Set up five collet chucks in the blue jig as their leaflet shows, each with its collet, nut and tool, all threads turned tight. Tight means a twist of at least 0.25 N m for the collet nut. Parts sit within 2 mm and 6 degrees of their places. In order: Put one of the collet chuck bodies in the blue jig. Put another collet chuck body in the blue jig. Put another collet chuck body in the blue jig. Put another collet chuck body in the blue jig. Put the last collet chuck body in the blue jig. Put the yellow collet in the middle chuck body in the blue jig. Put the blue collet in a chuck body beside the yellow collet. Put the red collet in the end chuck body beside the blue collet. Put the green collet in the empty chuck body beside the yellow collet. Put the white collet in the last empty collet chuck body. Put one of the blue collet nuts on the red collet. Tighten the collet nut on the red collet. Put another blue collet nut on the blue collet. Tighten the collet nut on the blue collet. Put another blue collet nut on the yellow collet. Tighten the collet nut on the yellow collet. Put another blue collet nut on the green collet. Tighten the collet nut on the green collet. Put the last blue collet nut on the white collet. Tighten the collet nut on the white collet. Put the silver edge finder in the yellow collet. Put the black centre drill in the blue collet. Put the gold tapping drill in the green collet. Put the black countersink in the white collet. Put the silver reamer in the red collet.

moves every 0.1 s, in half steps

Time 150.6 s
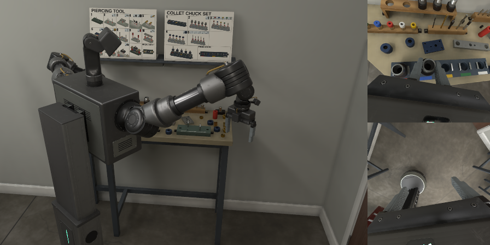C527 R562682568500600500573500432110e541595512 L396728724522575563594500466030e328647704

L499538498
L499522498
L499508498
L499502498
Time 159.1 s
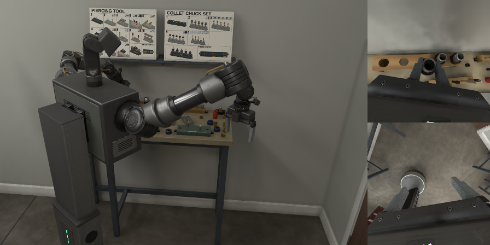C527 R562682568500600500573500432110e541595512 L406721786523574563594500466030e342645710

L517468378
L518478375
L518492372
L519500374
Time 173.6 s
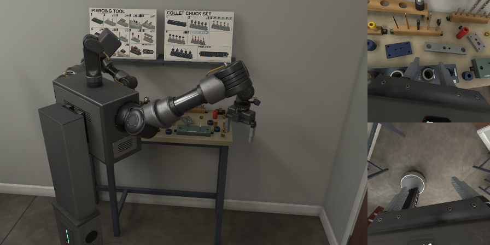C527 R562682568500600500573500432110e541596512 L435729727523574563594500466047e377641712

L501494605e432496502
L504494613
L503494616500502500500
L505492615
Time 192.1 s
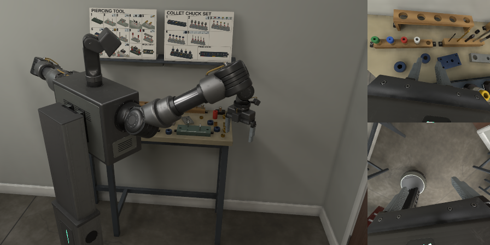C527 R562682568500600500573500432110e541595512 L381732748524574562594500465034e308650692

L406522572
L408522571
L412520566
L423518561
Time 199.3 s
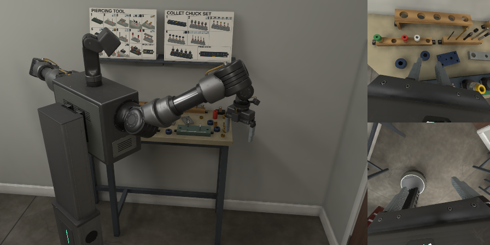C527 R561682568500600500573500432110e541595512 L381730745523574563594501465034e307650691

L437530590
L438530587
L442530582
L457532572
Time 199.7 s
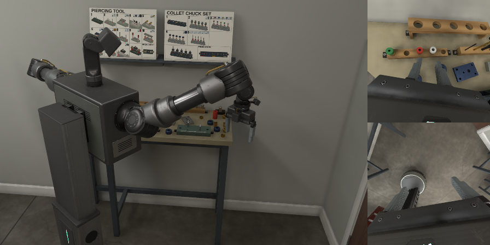C527 R562682568500600500573500432110e541595512 L369736762523574563594500465034e306651690

L476532557
L493530541
L503526527500500500500e527504523
L504516514
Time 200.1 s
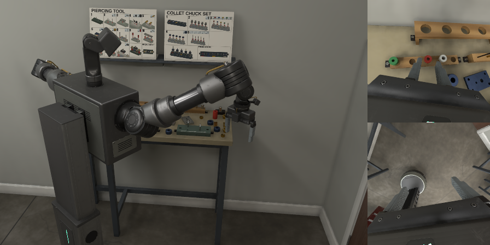C527 R562682568500600500573500432110e541595512 L366742771523574563594500465034e311653694

hold
hold
hold
hold
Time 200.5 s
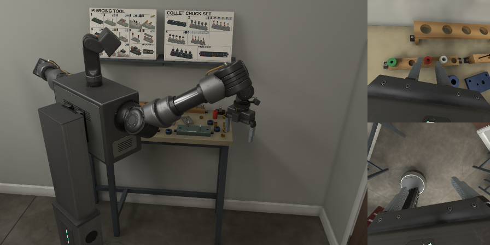C527 R562682568500600500573500432110e541595512 L366743772523574563594500465034e312653695

L504514509
L507526522
L509532525
L507524522
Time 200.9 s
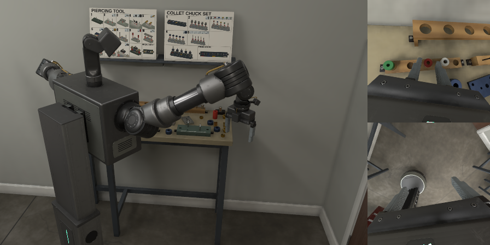C527 R562682568500600500573500432110e541595512 L367747775523574563594500465034e316654697

L503514512500498500500
hold
hold
L499498498500500500466
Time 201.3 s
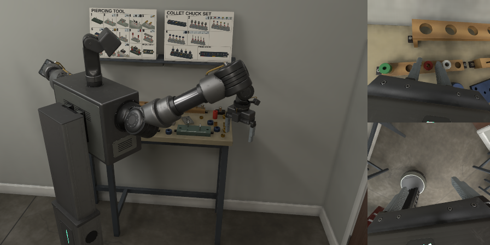C527 R562682568500600500573500432110e541595512 L368749776523574563594500466034e318655699

hold
hold
hold
hold
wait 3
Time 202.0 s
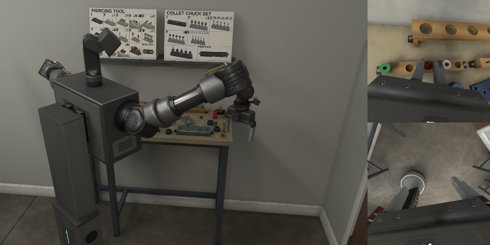C527 R562682568500600500573500432110e541595512 L367749776523574563594500466022e318655699

L500480500
L502462496
L504446481
L507442459
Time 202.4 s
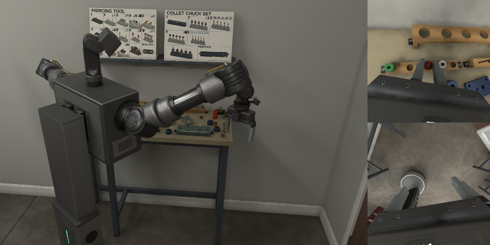C527 R562682568500600500573500432110e541595512 L368743775523575563594500466022e315653697

L510444433
L515454411
L518458397
L518458390
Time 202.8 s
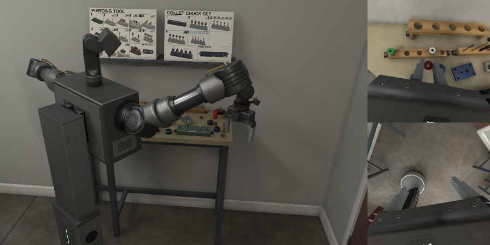C527 R562682568500600500573500432110e541595512 L371732757523574563594500466022e305650689

L518456390
L519456388
L518460394
L516464402
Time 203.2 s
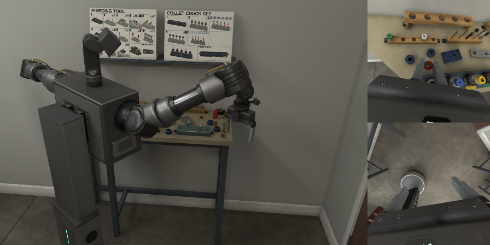C527 R562682568500600500573500432110e541595512 L374724736523574563594500466022e299649683

L514472421
L510484443
L507504467
L503518483
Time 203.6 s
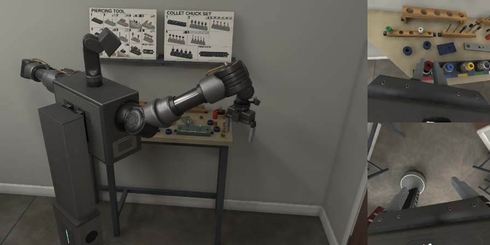C527 R562682568500600500573500432110e541595512 L376722726523574563594500466022e299649683

L502518492
hold
hold
hold
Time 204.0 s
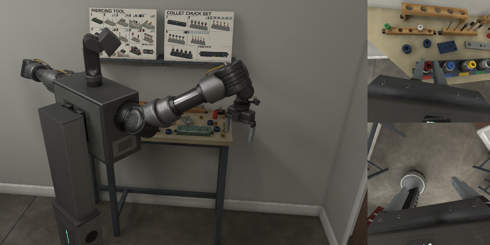C527 R562682568500600500573500432110e541595512 L376724725523575563594500466022e299649684

L500512500
L500524500
L500532500
L499528498501502497500
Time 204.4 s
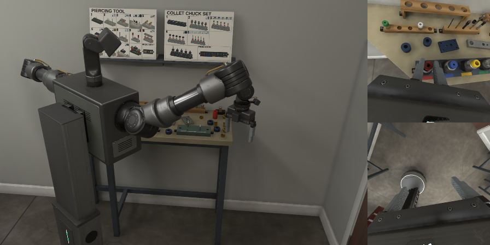C527 R562682568500600500573500432110e541595512 L377728725523575563594500466022e300649684

L499522498
L499516498500500500512
L499510498
L500504500500500500500
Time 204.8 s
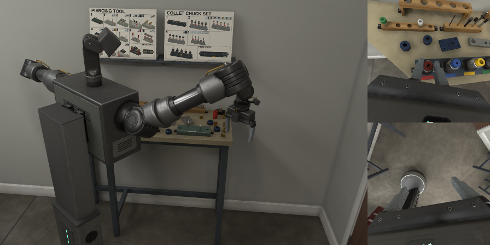C527 R562682568500600500573500432110e541595512 L376731725523574563594500465033e300650684

hold
hold
L499500498
hold
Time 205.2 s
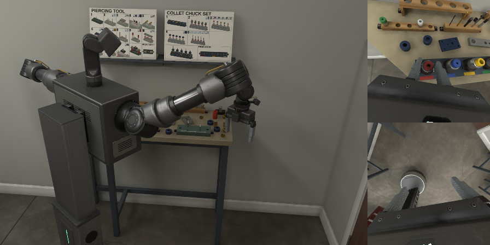C527 R562682568500600500573500432110e541595512 L376731725524574563594500465034e299650684

hold
hold
L496486505
L492472513
L477470530
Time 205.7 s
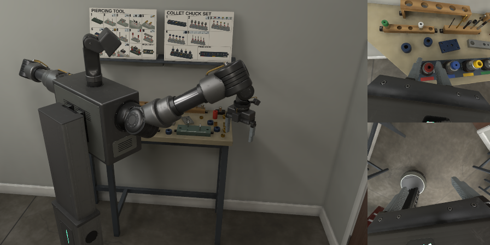C527 R562682568500600500573500432110e541595512 L375728727524574563594499465034e298649683

L462482547e472498468
L445500568e470504462
L435514582
L430524590
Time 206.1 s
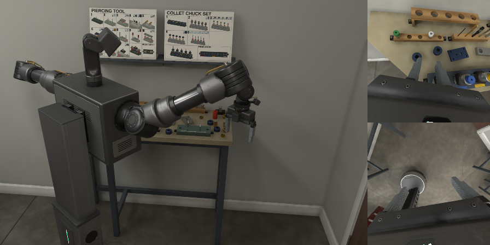C527 R562682568500600500573500432110e541595512 L364728740524574563594499465034e293649677

L429528591
L429530591
L427530589
L431530587
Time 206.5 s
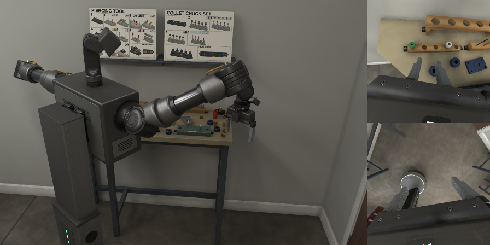C527 R562682568500600500573500432110e541595512 L350734758524574562594499465034e294649677

L436528584
L451530574
L470532559
L489530541
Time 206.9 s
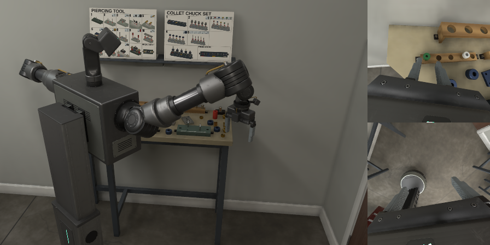C527 R561682568500600500573500432110e541595512 L342740771524574562594499465034e299650683

L502526528
L504516514
hold
hold
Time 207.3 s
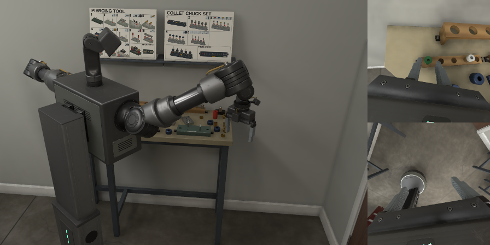C527 R562682568500600500573500432110e541595512 L342743774524574563594500465034e303651687

hold
L503512512501500502500
L508524523
L511530527
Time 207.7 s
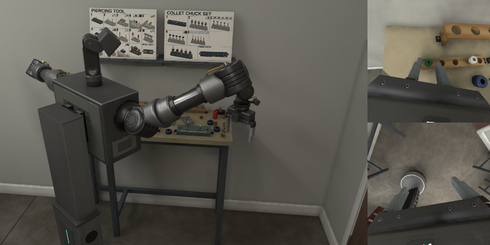C527 R561682568500600500573500432110e541595512 L343746777523574563594500465034e306652689

L509526521
L505516511
hold
hold
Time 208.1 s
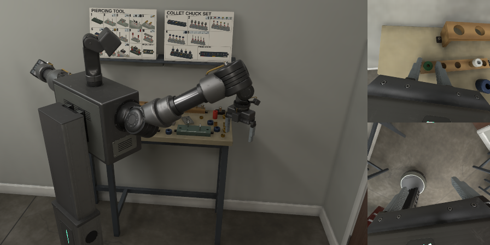C527 R562682568500600500573500432110e541595512 L344749779523574563594500465034e309654693

L499498498500498500466
hold
hold
hold
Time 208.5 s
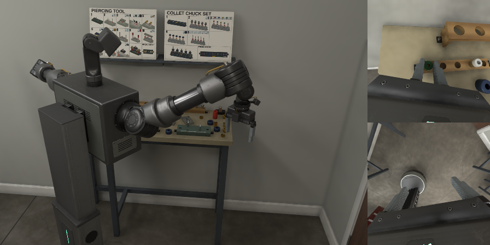C527 R562682568500600500573500432110e541595512 L344749779523574563594500466022e309654692

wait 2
L500482500
L502464499
L513448491
L530450477
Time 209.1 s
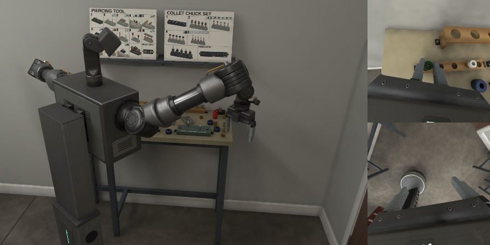C527 R562682568500600500573500432110e541595512 L344743778522574563594500466022e306652690

L553458464
L573470454
L586478445
L594478439
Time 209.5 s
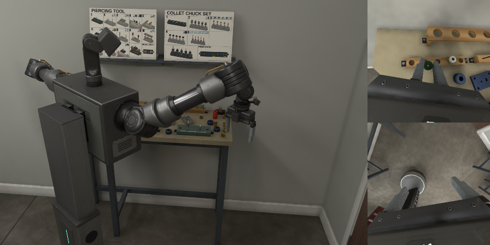C527 R562682568500600500573500432110e541595512 L357737770522574563594501466022e304650688

L596476438
L596476438
L596476438
L598476437
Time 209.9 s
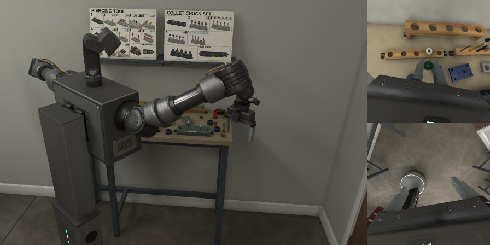C527 R561682568500600500573500432110e541595512 L376732758523574563594500466022e308650692

L596476438e553494539
L598476437e566490548
L598476437
L596478435
